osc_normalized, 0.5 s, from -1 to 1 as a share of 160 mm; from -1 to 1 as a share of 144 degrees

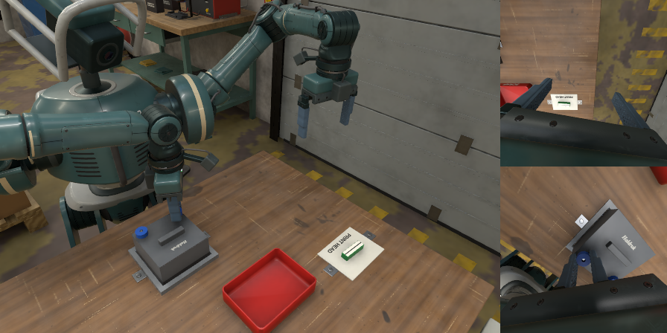R 299 77 81, 0 0 -100, 94 -35 0, 23. L 332 430 209, 0 0 -100, 0 100 0, 110. Base. Camera 843 -44 586, -71 39 -59, 49 87 0

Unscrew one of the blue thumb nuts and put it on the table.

[0.000, 0.000, 0.000, -0.002, -0.002, 0.443, 0.66, 0.000, 0.000, 0.000, 0.000, 0.000, 0.000, -1.00, 0.000, 0.000, 0.000]
